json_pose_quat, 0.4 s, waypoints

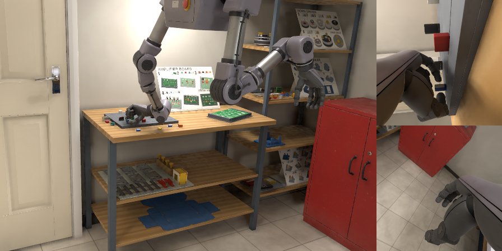R 313 -288 283, -21 -5 -98, 98 0 -21, 60, tips 15 9 125, 24 84 126, 5 84 125, -14 85 122, -36 84 110. L -84 540 27, -84 10 -53, 2 -98 -21, 11, tips 16 -28 108, 22 -65 109, 5 -43 74, -11 -40 66, -27 -38 59. Base. Camera -774 -1264 564, 49 83 -27, 87 -50 6
{"right": {"position": [0.313, -0.288, 0.283], "rotation": [0.055, -0.701, -0.704, 0.093], "gripper": 0.060, "thumb": [0.015, 0.009, 0.125], "index": [0.024, 0.084, 0.126], "middle": [0.005, 0.084, 0.125], "ring": [-0.014, 0.085, 0.122], "little": [-0.036, 0.084, 0.110]}, "left": {"position": [-0.084, 0.540, 0.027], "rotation": [0.090, -0.873, -0.061, 0.476], "gripper": 0.011, "thumb": [0.016, -0.028, 0.108], "index": [0.022, -0.065, 0.109], "middle": [0.005, -0.043, 0.074], "ring": [-0.011, -0.040, 0.066], "little": [-0.027, -0.038, 0.059]}, "base": [0.000, 0.000, 0.000]}

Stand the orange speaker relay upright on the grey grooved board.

{"right": {"position": [0.313, -0.287, 0.283], "rotation": [0.055, -0.701, -0.705, 0.092], "ring": [-0.015, 0.086, 0.122]}, "left": {"position": [-0.077, 0.537, 0.058], "gripper": 0.019, "thumb": [0.016, -0.023, 0.108], "index": [0.023, -0.070, 0.109], "middle": [0.005, -0.044, 0.074]}}
